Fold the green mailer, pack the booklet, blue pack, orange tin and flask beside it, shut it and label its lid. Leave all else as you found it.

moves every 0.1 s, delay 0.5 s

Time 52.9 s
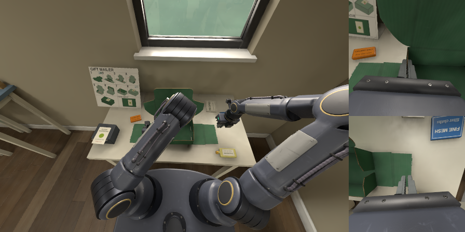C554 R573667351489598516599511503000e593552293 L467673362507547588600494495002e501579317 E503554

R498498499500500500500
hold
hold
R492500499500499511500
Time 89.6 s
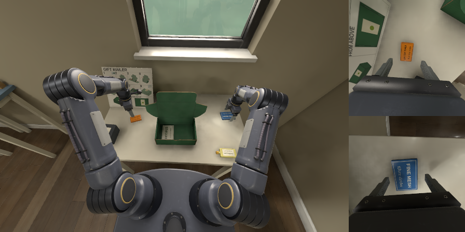C554 R601686388500600500508500400098e582582326 L426665380500600500531500405078e427558317 E503554

R500499499
hold
hold
hold
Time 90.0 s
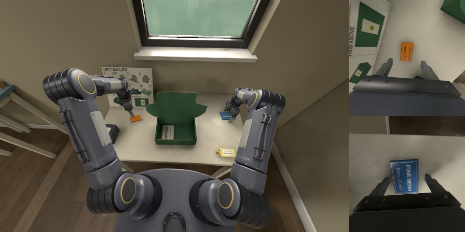C554 R601687388500600500508500400098e582583326 L426665380500600500531500405078e427558317 E503554

hold
hold
R500499499500500500496
hold
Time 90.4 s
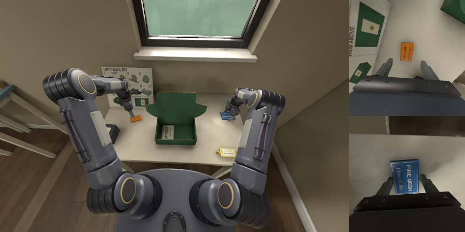C554 R601687388500600500508500400069e582583326 L426665380500600500531500405078e427558317 E503554

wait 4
R500481499e502492496
R500462499e501480490
R500441500
R496436496500498500500
R483442484500492500500
R466457470500485500500
R452476459499479500500
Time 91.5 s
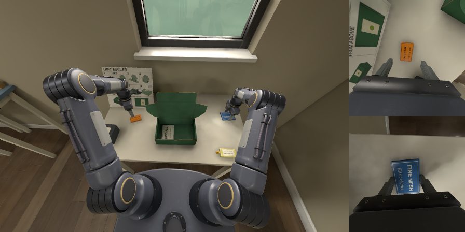C554 R601683388500600500508500400068e583579323 L426665379500600500531500405078e427558317 E503554

R446490453499476500500
R445498451499476500500
R445499452500476500500
R442499456500475500500
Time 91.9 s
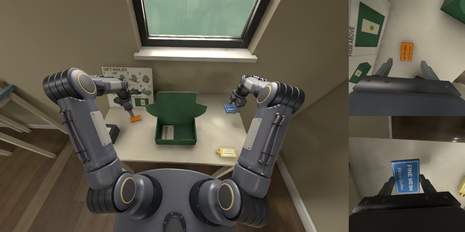C554 R594658382500600501518501402068e580562314 L426665380500600500531500405078e427558317 E503554

R437499461499474501500
R433499471499474500500
R431499481499474500500
R428500490500474500500e478503512
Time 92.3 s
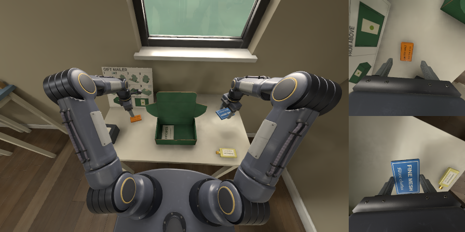C554 R572655363501600500550500413068e574548301 L426665380500600500531500405078e427558317 E503554

R426500495500474501500e474507517
R427500499500476501500e470509519
R425500499500475501500
R427500499500475501500
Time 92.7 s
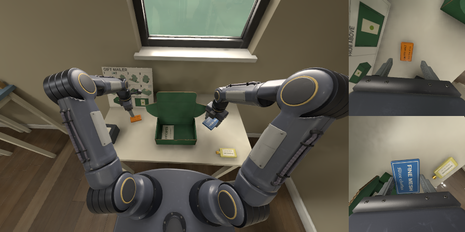C554 R549655351501600500575499434068e567543297 L426665380500600500531500405078e427558317 E503554

R430503499500476500500
R441520501500480500500
R457540504500486501500
R476555504500493501500
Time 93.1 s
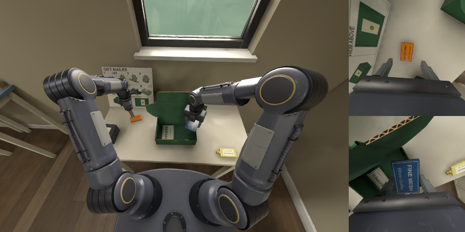C554 R519655349501600500594499465068e555546304 L426665380500600500531500405078e427558317 E503554

R492556503501498501500
R501546501
R503532500501500501514
R502515500
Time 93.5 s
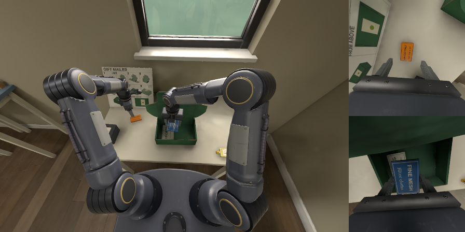C554 R493661349501600499600499496068e539556313 L426665380500600500531500405078e428558317 E503554

hold
R501500500500501500500
hold
hold
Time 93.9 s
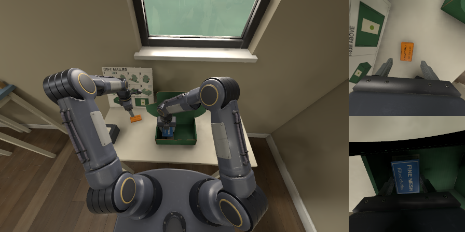C554 R488681350500600500600500500068e532566320 L426665380500600500531500405078e428558317 E503554

hold
hold
hold
R502499499
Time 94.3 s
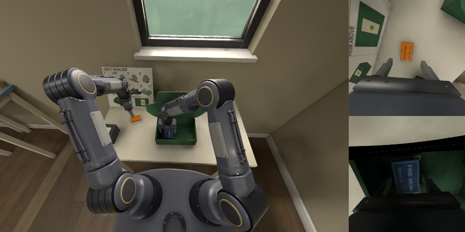C554 R489684351500600500600500499082e531567320 L426665380500600500531500405078e428558317 E503554

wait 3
R500482498 L502515499
R501462497 L502531499
R501442495e520469480 L502541498
R506436491500503500500e524467476 L502539499500501500500
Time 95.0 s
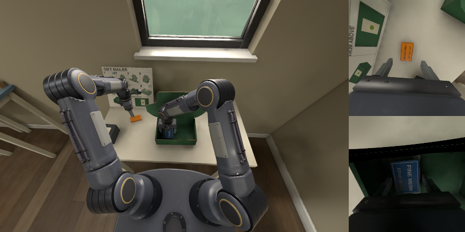C554 R489684351500600500600500499082e531567320 L426665380500600500531500405078e428558317 E503554

R527447484500513500500 L502535499
R550468477500524500500 L501527499
R567486473499532500500 L500515499
R572495473499535500500
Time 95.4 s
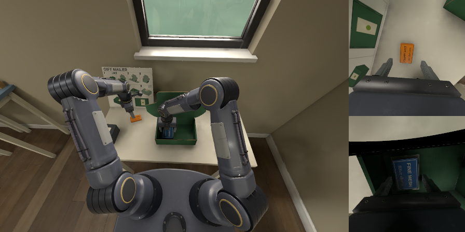C554 R489674350500600500600500499082e536559315 L426673380500600500531500405078e427564322 E503554

R572500473499535499500 L501499499
R572501473500536499500
R572504473500536500500
R573507473500536500500
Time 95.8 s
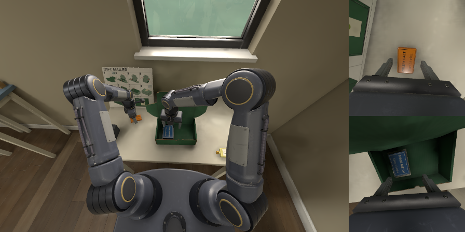C554 R502656343500600501597500477082e550545302 L427687379500600499530499405078e427571327 E503554

R571510473499535499500
R571512473499535499500
R569513474500534499500
R567513475500533499500
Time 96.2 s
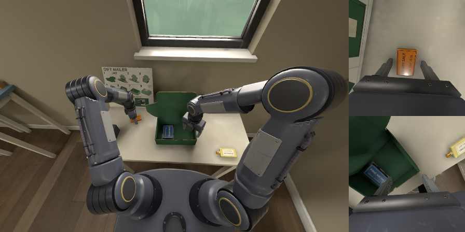C554 R531656333500600500574500432082e563538289 L427688380500600499530499405078e427571327 E503554

R556511479500527499500
R544508484500521500500 L500499500500500500468
R523504492500511499500
R508501497
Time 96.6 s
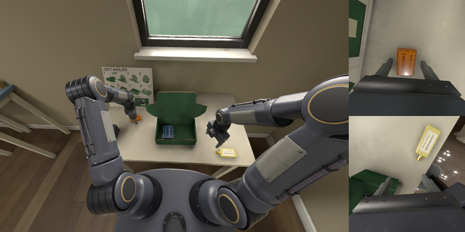C554 R561660323500600500532500405082e573537280 L427688380500600500530499405078e427571327 E503554

R500500499500500499500
hold
hold
hold
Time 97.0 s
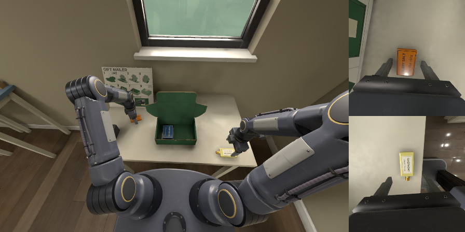C554 R581664315499600500496500400082e578537277 L426687380500600500530499405078e427571327 E503554

hold
L500499499501500500495
hold
hold
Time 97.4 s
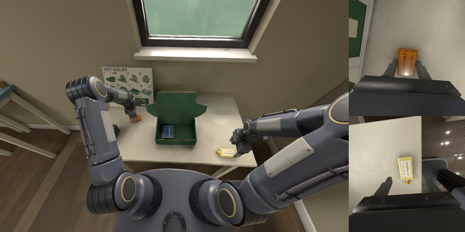C554 R582665315500600500495500400082e578537277 L426687380500600499530499405050e427571327 E503554

hold
hold
hold
hold
hold
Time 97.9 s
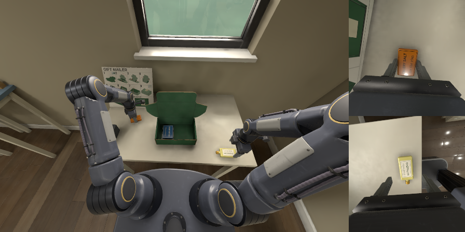C554 R582665315500600500495500400082e578537277 L426687380500600500530500405049e427571327 E503554

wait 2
L500483499
L500464499
L500444500500500500500
R500500499 L501437496499498500500
L508440482500491500500
L516453464500482500500
L526472448500474500500
L533488442499469500500
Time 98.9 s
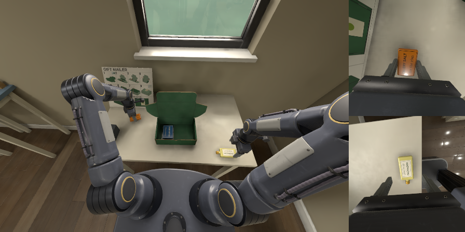C554 R582665315500600500495500400082e578537277 L426678380500600501530500405049e427563322 E503554

L544498448499467500500e524477474
L555500458499465500500e531483482
L564500474500465500500
L569500485500465500500
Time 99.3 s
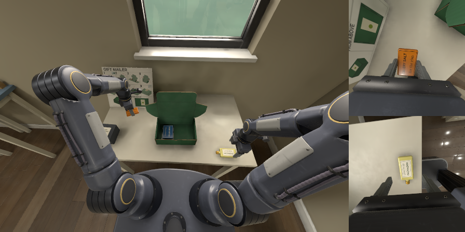C554 R582665315500600500495500400082e578538278 L431657371500600501546501411049e430548306 E503554

L571500492500466499500
L569503495500467499500
L559517499500472499500
L547533502500479499500
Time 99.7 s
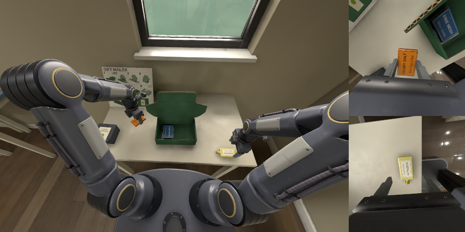C554 R582665316500600500495500400082e578538278 L450655352500600500581500441049e441540298 E503554

L528548503500488499500
L511552503
L500543502
L498531500500500500513
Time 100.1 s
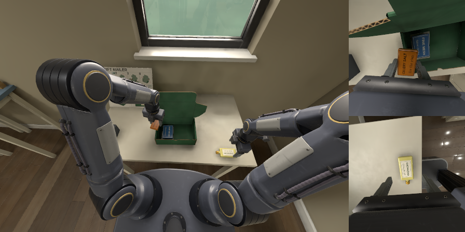C554 R582665316500600500495500400082e578538278 L478657349500600500599500484049e460541301 E503554

L499515499
L499505499
hold
hold
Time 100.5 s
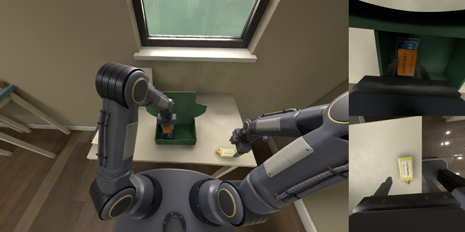C554 R582665315500600500495500400082e578538278 L488676351500600500600500499049e471552312 E503554

hold
hold
hold
hold
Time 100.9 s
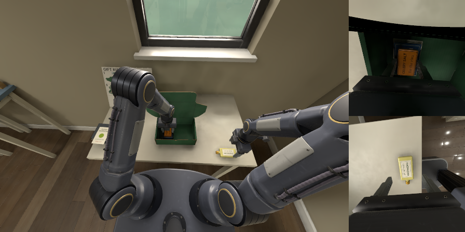C554 R582665315500600500495500400082e578538278 L488682351500600500600500499062e473555315 E503554

hold
L499499499
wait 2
R500516499 L499484498
R501533500 L499466497
R501542499 L498449496
R501538500 L494443494
R500532499 L478448493
R500528499 L460458494
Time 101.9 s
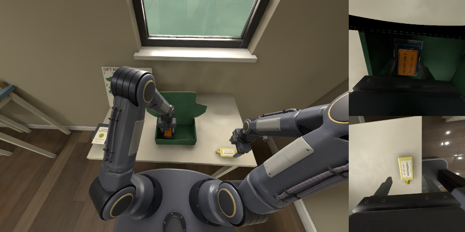C554 R582665316500600500495500400082e578538280 L488681351500600500600500499062e472554314 E503554

R499516499 L445472496
L438480496
L437483496500500500500
R500499499500499500500 L439484497
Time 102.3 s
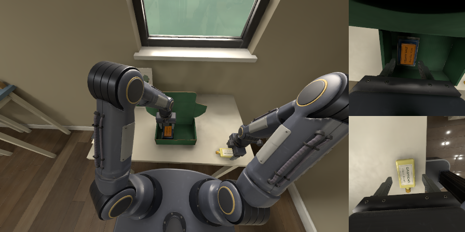C554 R582683316500600499495499400082e579548298 L485658349500600500600500499062e463542300 E503554

L449486498
R500499500500500500469 L460489498e486498489
L479494498e495499495
L493497499
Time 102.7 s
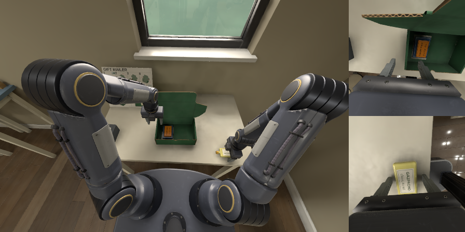C554 R583687315500600500495500400082e580551303 L464649347500600500600500499062e446536291 E503554

R500500499
hold
hold
hold
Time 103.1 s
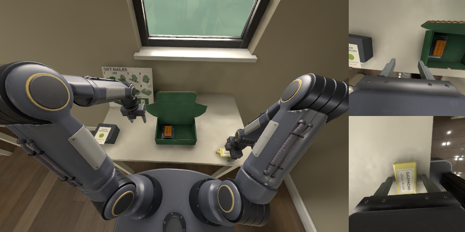C554 R583687316500600500496500400082e580551303 L445644346500600500600500499062e439535286 E503554

hold
R500499499500500500494
hold
hold
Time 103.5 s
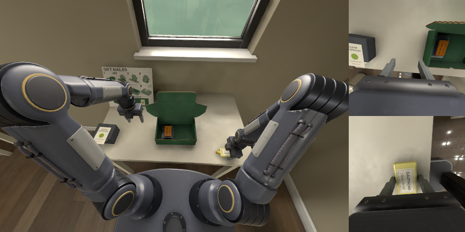C554 R583687316500600500496500400056e580551303 L445644346500600500600500499062e439535286 E503554

R500482500
R500463500e498473461
R499443499
R497434500500498500500
R481441509500487500500
R463457520500474500500
R447476529500464500500
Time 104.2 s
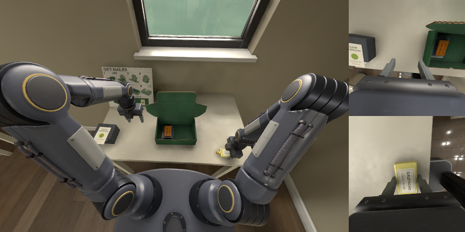C554 R583683316500600500496500400055e580546295 L445644346500600500600500499062e439535286 E503554

R439490534500458500500
R436498534500456500500
R435499534500455501500
R434499534500455501500
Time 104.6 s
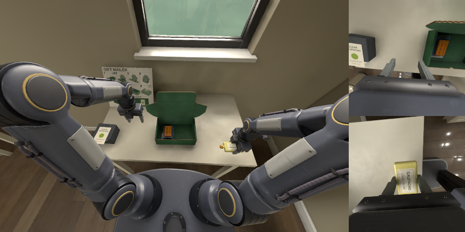C554 R578659318500600500507500400055e577536274 L445644347500600500600500499062e439535287 E503554

R435500535500455501500
R436502535500455500500
R438506534500457501500
R453525527501468501500
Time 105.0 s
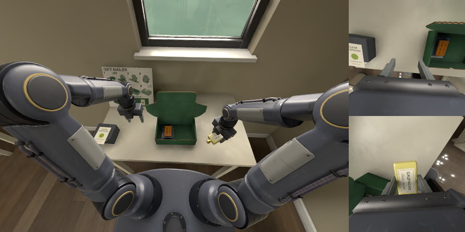C554 R554655331501600500561499421055e570538285 L445644346500600500600500499062e439535286 E503554

R469546520501480501500
R485560512501490500500
R496558505
R501546501
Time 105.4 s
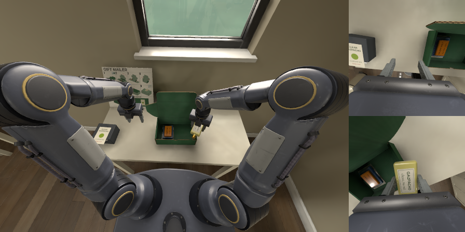C554 R527656346501600499597499474055e559545302 L445644346500600500600500499062e439535286 E503554

R502532499500501500512
R502516499
R502505499
Re505501501
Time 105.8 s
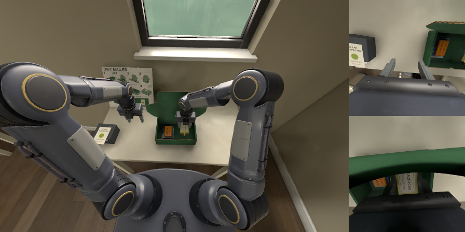C554 R515678353501600500600499500055e549558317 L445644346500600500600500499062e439535286 E503554

hold
hold
R500499499
hold
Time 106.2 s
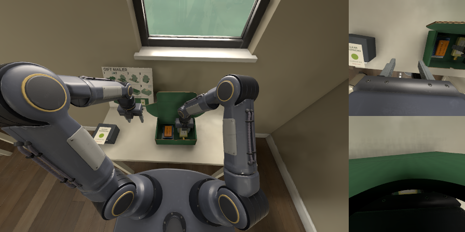C554 R515686353501600500600499500055e546564321 L445644346500600500600500499062e439535286 E503554

hold
R500484499 L502496501501506500474
R500466498 L504492503501514499500
R500447496 L506488504501522499500
R502436494501498501500 L508485506502527499500
R510432495501489501500 L509483507502531499500
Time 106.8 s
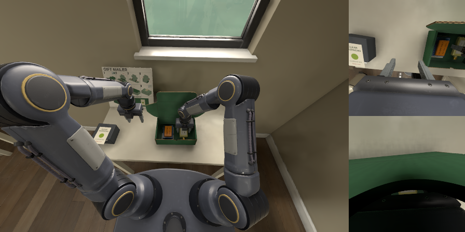C554 R515686353501600500600499499067e547564321 L445644346500600500600500499062e439535286 E503554

R520438497501478501468 L510482507502533498500
R530447501501466501500 L510482508502534498500
R536457503502459501500 L510482508502534499500
R539463504502456502500 L510482509502533499500
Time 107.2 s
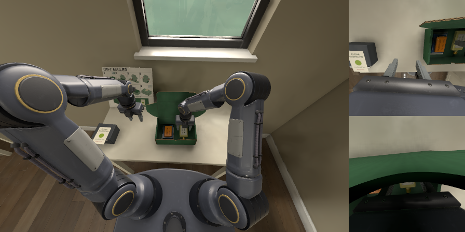C554 R515671352500600500600500500067e553553311 L447641348501600501597499477037e437535284 E503554

R539464504502456502500 L510483510502533499500
R538464505503456502500 L510485513502533498500
R535466507503456501500 L511488516501533498500
R527473517502456501500 L512494523501532499500
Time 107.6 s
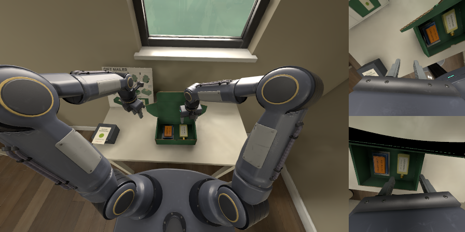C554 R524647352498600502594501534054e568545299 L450634352505600503577498436036e435535284 E503554

R515484528501458501500 L513500529501528500500
R503496533501467501500 L511504528501521500500
R495503531501477500500 L508505522500515499500
R494504518500488499500 L504502511
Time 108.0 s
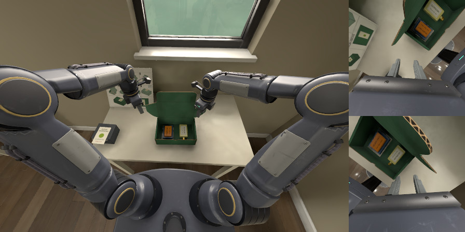C554 R539632355493600503556501583035e580543289 L454627357508600502539499408036e434536287 E503554

R496502506
R499499499 L500499499501500500500
R500499499501500500500
L500500499
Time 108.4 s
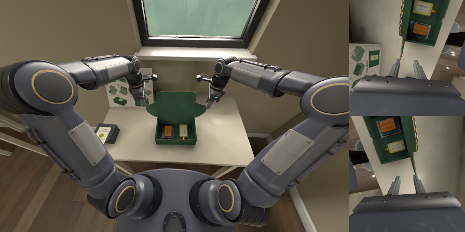C554 R544627366491600501508500600035e582549298 L459628367509600500504500400036e437540297 E503554

R500502499 L500501499
R498511498 L502511499
R496521498 L503521499
R497527499 L503527499
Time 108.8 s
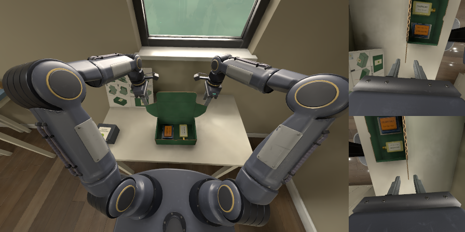C554 R543628369492600500501500600035e581550300 L460628370509600500499500400036e437541299 E503554

R499525500500500500464 L501525499500500500464e507505511
R500516499 L500516498
hold
hold
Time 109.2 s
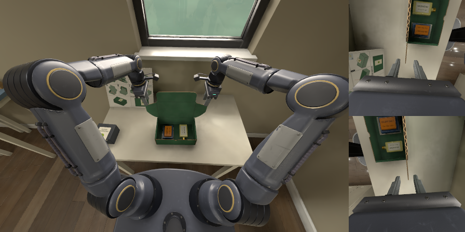C554 R543631369492600500501500600035e581551302 L460631370509600500499500400036e438542300 E503554

hold
hold
hold
hold
